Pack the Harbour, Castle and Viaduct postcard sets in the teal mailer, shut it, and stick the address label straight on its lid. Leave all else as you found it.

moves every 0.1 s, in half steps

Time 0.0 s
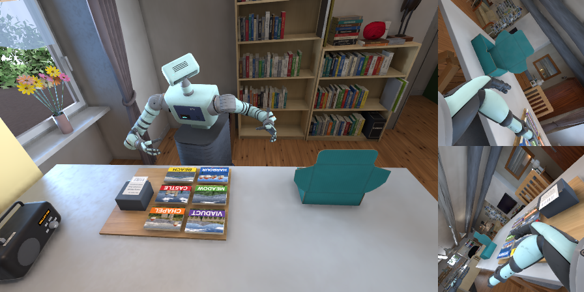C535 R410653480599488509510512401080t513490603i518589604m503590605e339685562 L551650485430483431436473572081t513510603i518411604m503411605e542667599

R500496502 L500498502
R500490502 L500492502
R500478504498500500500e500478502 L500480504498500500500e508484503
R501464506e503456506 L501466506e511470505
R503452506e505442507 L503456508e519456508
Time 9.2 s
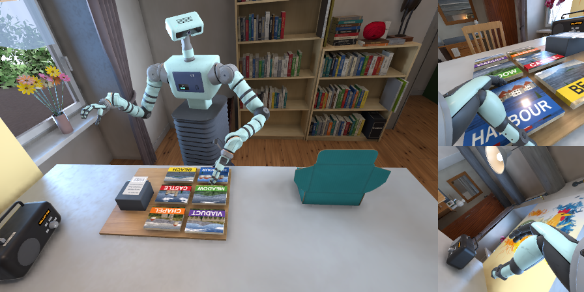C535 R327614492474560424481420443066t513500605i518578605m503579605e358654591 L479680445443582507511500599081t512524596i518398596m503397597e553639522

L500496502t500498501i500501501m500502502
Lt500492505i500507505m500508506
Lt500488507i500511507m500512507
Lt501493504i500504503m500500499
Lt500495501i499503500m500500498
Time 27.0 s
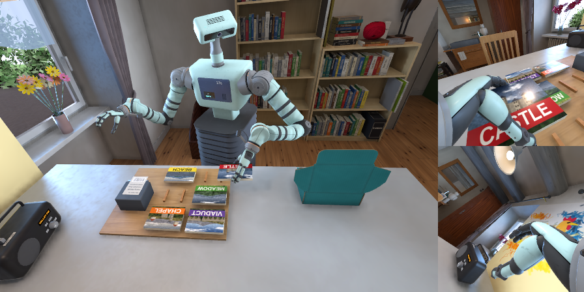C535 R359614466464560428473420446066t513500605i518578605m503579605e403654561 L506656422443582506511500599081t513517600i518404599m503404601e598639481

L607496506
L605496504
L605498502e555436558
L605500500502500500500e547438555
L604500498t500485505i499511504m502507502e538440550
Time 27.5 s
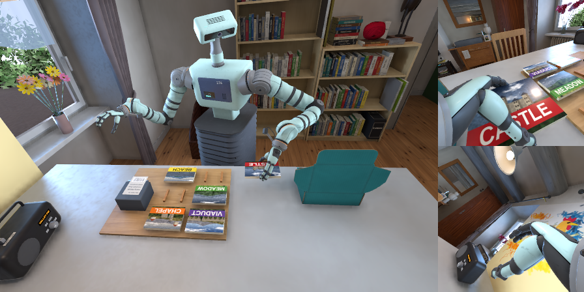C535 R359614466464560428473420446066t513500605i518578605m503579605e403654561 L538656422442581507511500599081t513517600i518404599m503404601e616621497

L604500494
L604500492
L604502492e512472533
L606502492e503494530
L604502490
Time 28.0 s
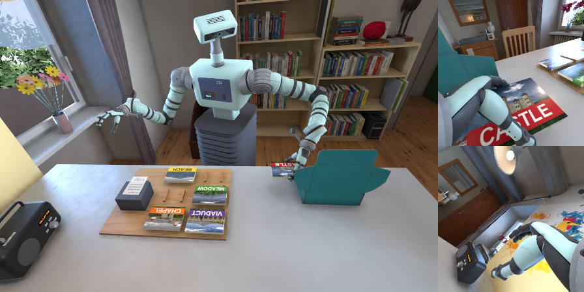C535 R359614466464560429473420446066t513500605i518578605m503579605e403654560 L568657420442581507511499599081t512518600i518405600m504405602e622611508

L602504490i498509503m501506501
L604504490
L601504488
L593504487
L583506487500502498500
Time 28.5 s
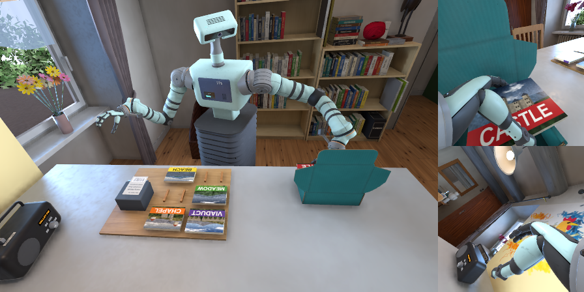C535 R359614466464560429473420446066t513500605i518578605m503579605e403654560 L594658416442581506511500599081t512518600i518405600m503405602e621614508

L559504489
L534502494
L514498498t502483505
hold
L500496502
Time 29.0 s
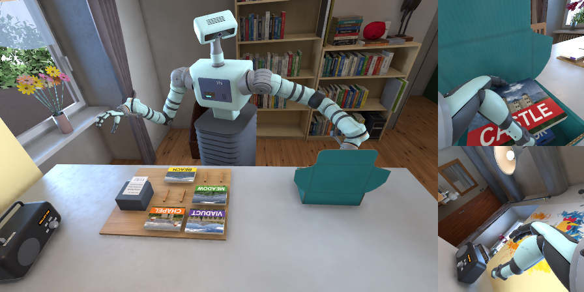C535 R359614466464560429473420446066t513500605i518578605m503579605e403654560 L605660414443582507512500599081t513518600i518405600m503405602e620615504

hold
L498498502
L498506502
L498516502
L498532502
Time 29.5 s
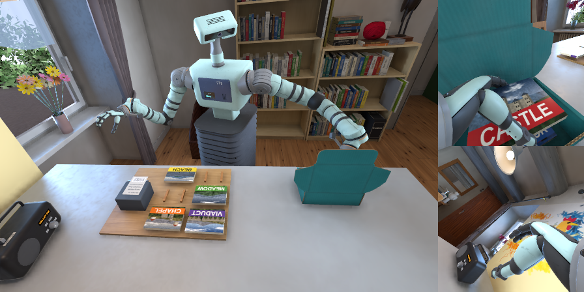C535 R359614466464560429473420446066t513500605i518578605m503579605e403654560 L605663414443582507512500599081t513518600i518404600m503405602e619617504

L498546502
L498556502
L498556502t500483504i499509503m501506501
L498544502
L500532502
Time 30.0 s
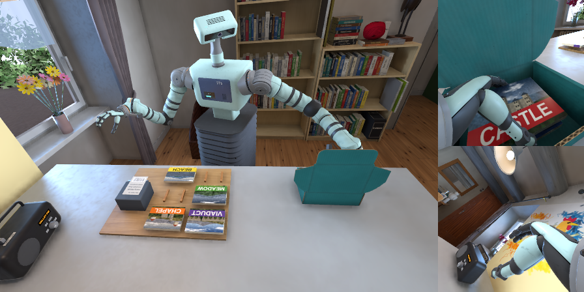C535 R359614466464560429473420446066t513500605i518578605m503579605e403654560 L605678414443582507512500599081t513517600i518404599m503404602e615625502

L500522502
L498516502
hold
L500498502t499485504
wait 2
Lt498489504i500508503m501505501
L500494502t499496501i500503501m500502500
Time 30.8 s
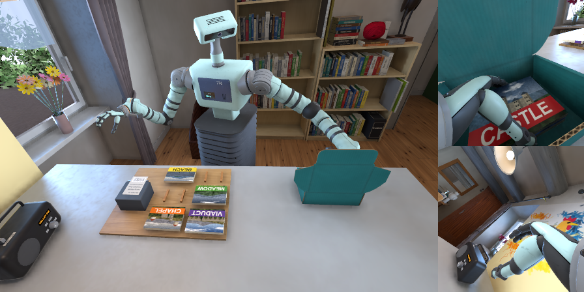C535 R359614466464560429473420446066t513500605i518578605m503579605e403654560 L605681414443582507512499599081t514517600i518404599m503404602e613628500

L500492502t500500499i500499500m500499500
L500488502t500501499i500498499m500498499
L498474502t500502499i500498499m500498499
L498456504t499502499i500498498m500498498
L497430506t497504498i500497498m500496497
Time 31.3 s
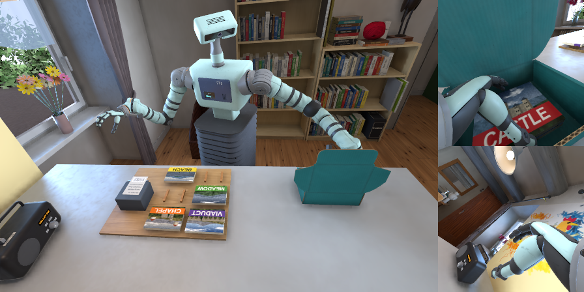C535 R359614466464560429473420446066t513500605i518578605m503579605e403654560 L605676414443582507511499599081t513519598i518401598m503401600e615625502

L489410505t497504498
L461412512t500503498m500497498
L434424518
L414446520500500504500t502501499
L402468519
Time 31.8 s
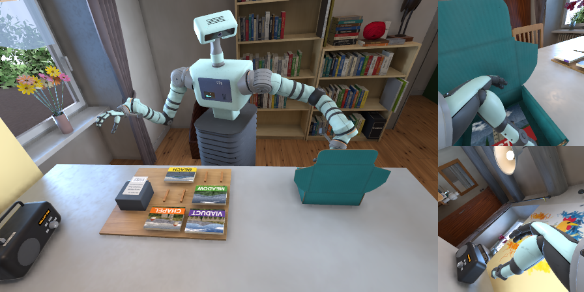C535 R359614466464560429473420446066t513500605i518578605m503579605e403654560 L595657416443582507511499599081t512523596i518399596m503397597e621613509

L395486516499500506500i500499500
L393494512499500508500
L393498512501500508500
L393498512501500508500
L392498508501500508500
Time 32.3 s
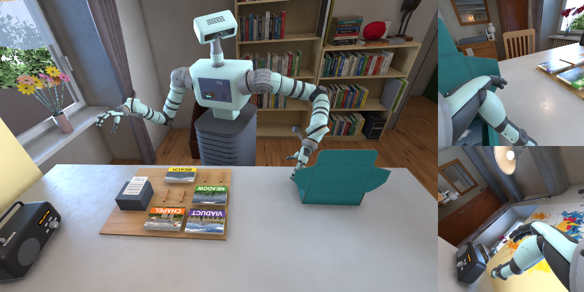C535 R359614466464560429473420446066t513500605i518578605m503579605e403654560 L563655420439579507511500599081t513524596i518398596m503397597e622610507

L394500504501500506500
L393502496499500506500e480538448
L394504488499500508500e468562445
L397504476501500508500e455574439
L400506467501500506500e444576432
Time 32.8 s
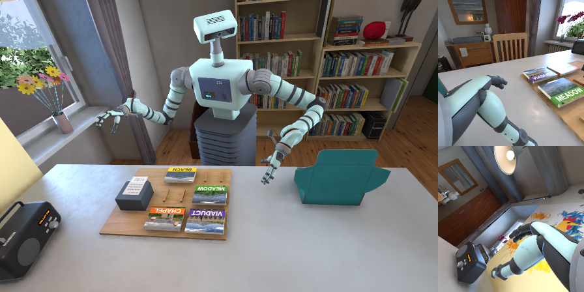C535 R359614466464560429473420446066t513500605i518578605m503579605e403654560 L533656418434574508511500599081t513524596i518398596m503397597e615621492

L402508457499500506500
L408512448499500506500
L411512440501500506500
L414514435501500506500
L414514433501498506500
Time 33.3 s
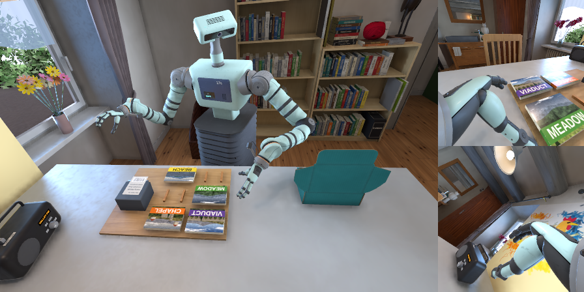C535 R359614466464560429473420446066t513500605i518578605m503579605e403654560 L508660403429570508511500599081t513524596i518398596m503397597e596636473

L416514433499498506500
L416514433499500506500
L416514435501500506500
L423512438500498504500
L431510445498498504500
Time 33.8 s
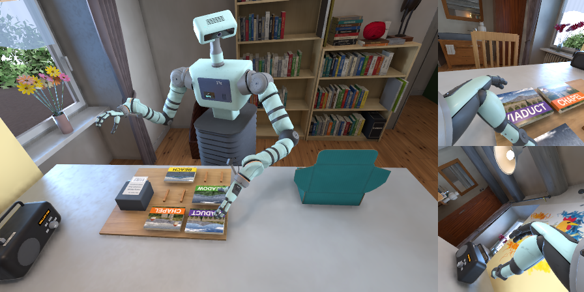C535 R359614466464560429473420446066t513500605i518578605m503579605e403654561 L487664387425566509511500599081t513524596i518398596m503397597e572641457

L449508460
L469504475500500502500
L487502489
hold
hold
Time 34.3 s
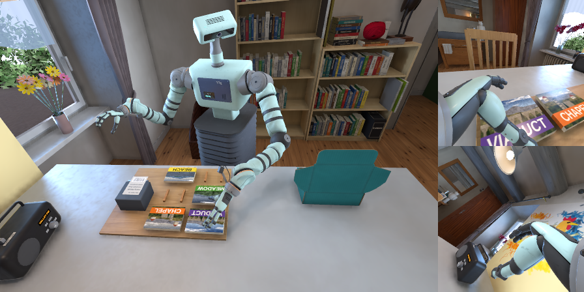C535 R359614466464560429473420446066t513500605i518578605m503579605e403654561 L477666378424564509511500599081t513524596i518398596m503397597e563640453

hold
hold
hold
L498496502
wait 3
L500502502498500496500
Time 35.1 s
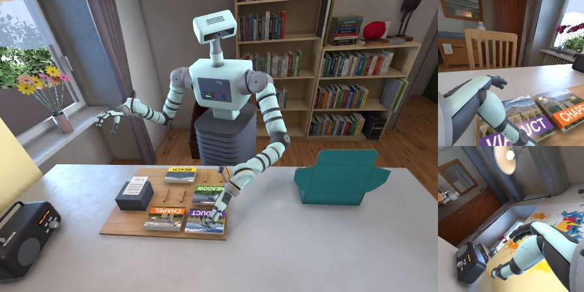C535 R359614466464560429473420446066t513500605i518578605m503579605e403654561 L476666379424564509511500599081t513524596i518398596m503397597e563640453

L498510500497500490500
L494522499498498482500
L490532499497498476500
L486540502497500474500
L486542502497500476500
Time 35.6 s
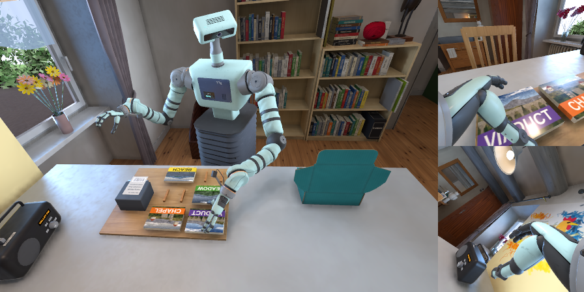C535 R359614466464560429473420446066t513500605i518578605m503579605e403654561 L474674378436577507511500599081t513524596i518398596m503397597e557641452

L490536501498500482500
L492526503499500490500
L496512502
hold
hold
Lt499498502i500505503m500503502
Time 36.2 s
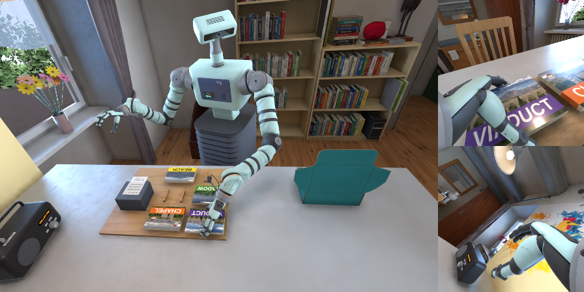C535 R359614466464560429473420446066t513500605i518578605m503579605e403654561 L473680378443582506511500599081t513524596i518398596m503397597e553641452

Lt500492505i500510506m500509505
Lt500489507m500507505
Lt500495502i499503501m500500499
Lt500489503i499507502m500500498
Lt499483505i499512504m500503499
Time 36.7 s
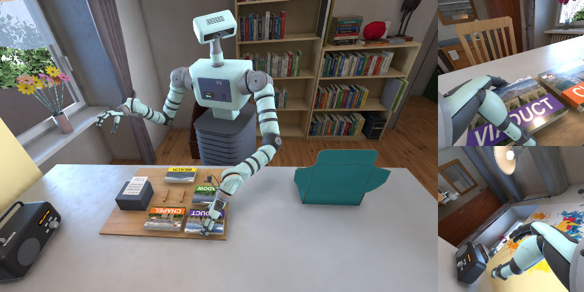C535 R359614466464560429473420446066t513500605i518578605m503579605e403654561 L473680378443582506511500599081t514520598i518401599m503402599e553641451

Li499512504m500504501
Lt499485505i499514505m500506502
Lm501507502
hold
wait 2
L500484502
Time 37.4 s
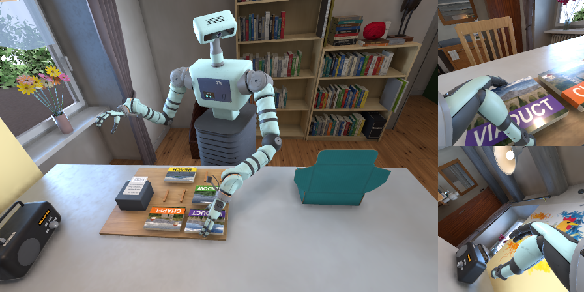C535 R359614466464560429473420446066t513500605i518578605m503579605e403654561 L473680378443582506511500599081t512518599i519403599m504404600e553641451

L500466502
L500440502t502485504
L501420510
L496414533500504500500
L487422560500508500500
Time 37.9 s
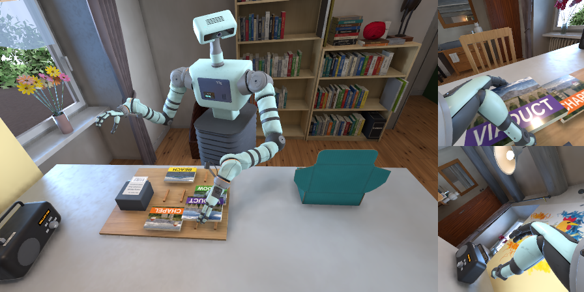C535 R359614466464560429473420446066t513500605i518578605m503579605e403654561 L472663383443582507512500599081t513516599i519403599m503403600e556639450

L481450583500512500500
L477478599500514500500t500488504i498514505m500506502
L476494607502516500500
L476498609502516500500
L476500609500516500500
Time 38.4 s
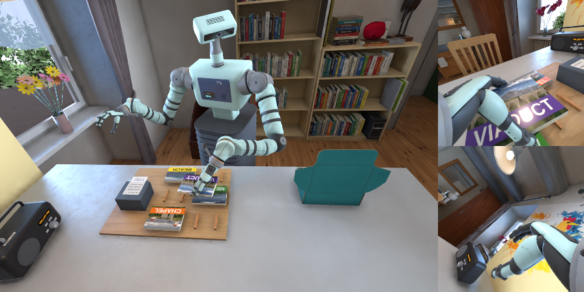C535 R359614466464560429473420446066t513500605i518578605m503579605e403654561 L465658410445582514525501597081t513517599i518403600m503404601e560645457

L476500607500516500500
L477500601502514502500
L478500591502514502500
L485498566502510500500
L491496541502506500500t499488504m501506501
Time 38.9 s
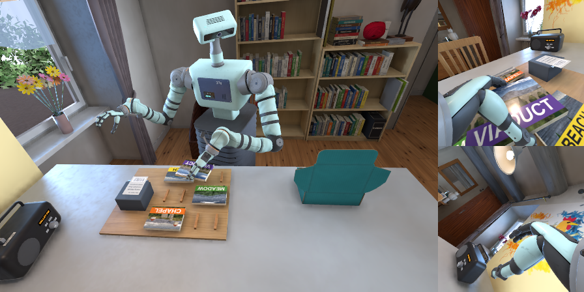C535 R359614466464560429473420446066t513500605i518578605m503579605e403654561 L460659433446582520535500594081t513517599i518403600m503404601e559651465

L496498521
L501498506500502500500
hold
hold
hold
B499504501
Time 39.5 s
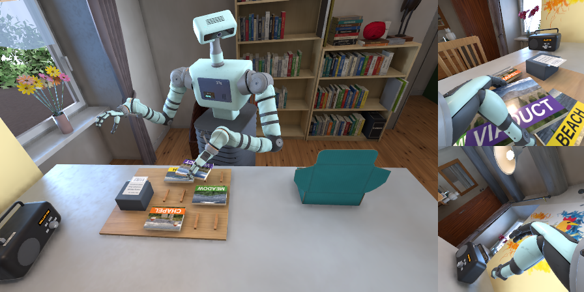C535 R359614466464560429473420446066t513500605i518578605m503579605e403654561 L460659434447582521536500593081t513518599i518403600m503404601e559651465

B497512504
B494521507
B491529510
Lt499488504m502506502 B489536512
B487542514
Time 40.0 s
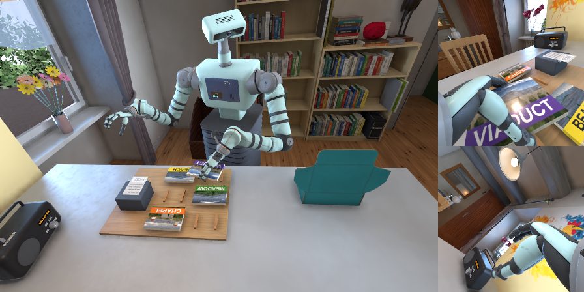C535 R374614460467560427475420445066t513500605i518578605m503579605e416654555 L476659431446582519533500594081t513518599i518403600m503404601e575651465

B486549516
L500496502 B484554518
B482558520
B481562521
B480565522
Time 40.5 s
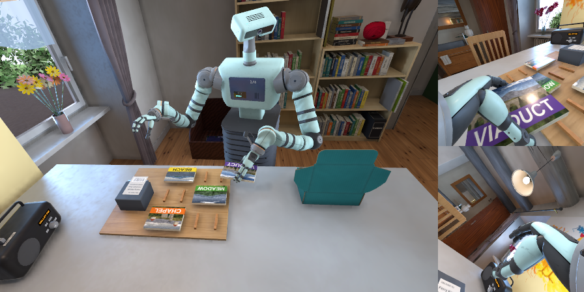C535 R412615446472560425479420444066t513500605i518578605m503579605e447654545 L515659425445582515526500596081t512518599i518403600m503404601e611651466

B480566522
B480566522
B480565522
B481563521
B482560520
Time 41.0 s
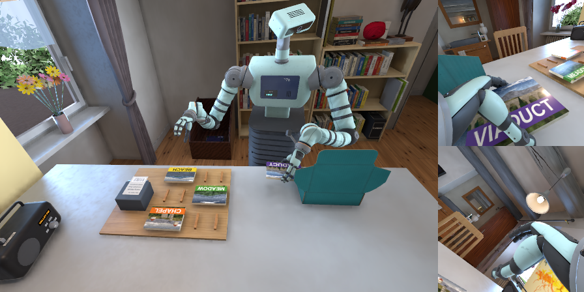C535 R458614433478560423484420442066t513500605i518578605m503579605e484654535 L563659421444582511518500598081t512518599i518403600m503404601e655651470

Lt500489504i499513504m500507501 B482556519
B484551518
B486546516
B488539513
B491532510
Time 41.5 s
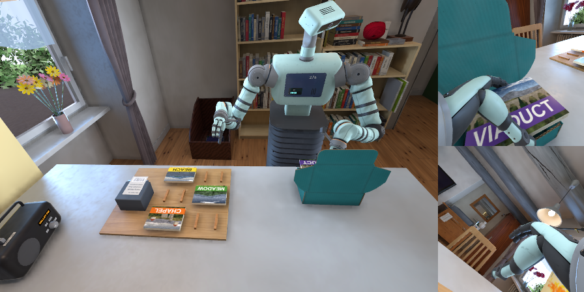C535 R494614427483560422487420441066t513500605i518578605m503579605e513654529 L600659421443582507512500599081t512519599i518404600m503405601e688651476

B493524508
B495516506
Lt501488504i499511503m501505501 B498507503
hold
hold
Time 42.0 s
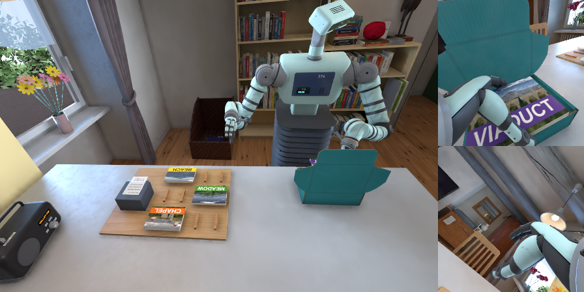C535 R504614425484560422489420441066t513500605i518578605m503579605e521654528 L610659422443582506510500599081t512519599i518404600m503405601e697651478

hold
hold
hold
hold
hold
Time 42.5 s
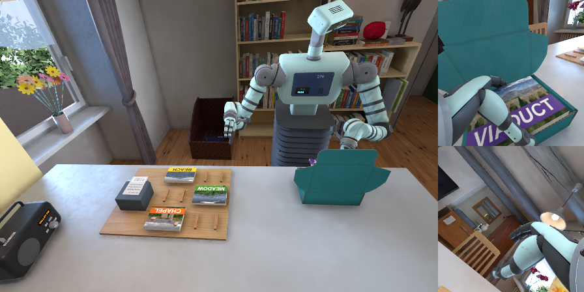C535 R503614425484560422488420441066t513500605i518578605m503579605e521654528 L609659422443582506510500599081t513518599i518404600m503405601e697651478

hold
L495496493
L490498481
L482510468500502500500
L477524460i499512504m500506502
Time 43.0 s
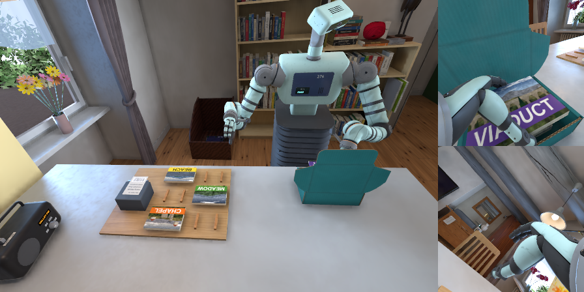C535 R503614425484560422488420441066t513500605i518578605m503579605e521654528 L606660417443582506511500599081t513518599i518404600m503405601e694650475

L485546476
L497562494
L502558502
L502544502
L502532502
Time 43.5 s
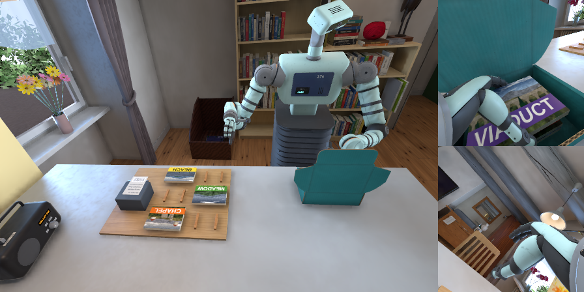C535 R503614425484560422488420441066t513500605i518578605m503579605e521654528 L604675414443582507511500599081t513518599i518404600m503405602e692653477

L502522502
L502510502
hold
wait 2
L500496502t499494502i500506502m500503500
Lt500499500i500500501m500500501
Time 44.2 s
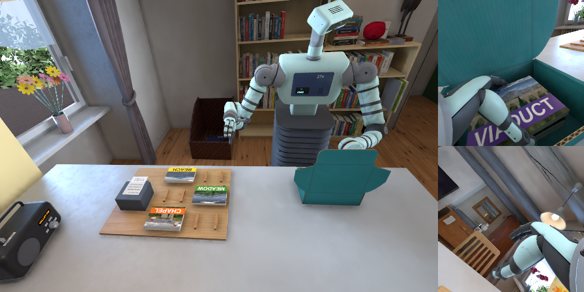C535 R503615425484560422488420441066t513500605i518578605m503579605e521654528 L604678414443582506511500599081t513518599i518404599m503404602e692653478

L500494502t500501499i500499499m500499499
R504496502 L502488502t500503499i500499499m500499499
R512496501 L502476502t499503498i500499498m500498498
R526496501 L502462502t499503498i500498498m500498498
R550496498500498500500 L506440503t500503498i500497499m500496497
